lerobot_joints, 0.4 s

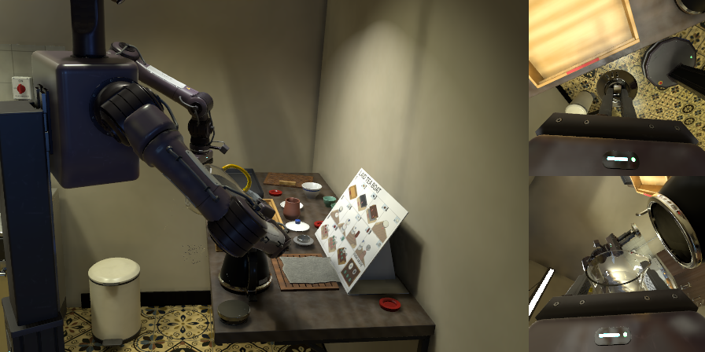R joints 34 47 -72 87 -7 50 -18, 462 -14 1094, 10 99 9, -50 13 -86, 84. L joints 103 52 -127 97 -63 5 -99, 480 301 1051, 0 0 -100, -80 -60 0, 13. Torso joints 928. Base. Camera -252 -1192 1640, 53 79 -31, 84 -54 6
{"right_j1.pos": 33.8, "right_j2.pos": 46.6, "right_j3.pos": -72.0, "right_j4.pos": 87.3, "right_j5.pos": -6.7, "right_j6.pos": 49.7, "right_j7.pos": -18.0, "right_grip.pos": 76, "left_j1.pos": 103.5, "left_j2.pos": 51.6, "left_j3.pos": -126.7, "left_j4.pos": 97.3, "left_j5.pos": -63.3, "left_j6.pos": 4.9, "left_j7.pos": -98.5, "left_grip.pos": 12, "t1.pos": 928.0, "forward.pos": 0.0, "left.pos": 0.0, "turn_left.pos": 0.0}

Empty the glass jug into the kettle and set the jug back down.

{"right_j1.pos": 33.6, "right_j2.pos": 46.6, "right_j3.pos": -71.8, "right_j4.pos": 87.5, "right_j5.pos": -6.7, "right_j6.pos": 49.7, "right_j7.pos": -17.4, "right_grip.pos": 67, "left_j1.pos": 103.5, "left_j2.pos": 51.6, "left_j3.pos": -126.7, "left_j4.pos": 97.4, "left_j5.pos": -63.3, "left_j6.pos": 4.8, "left_j7.pos": -98.5, "left_grip.pos": 0, "t1.pos": 928.2, "forward.pos": 0.0, "left.pos": 0.1, "turn_left.pos": 0.0}
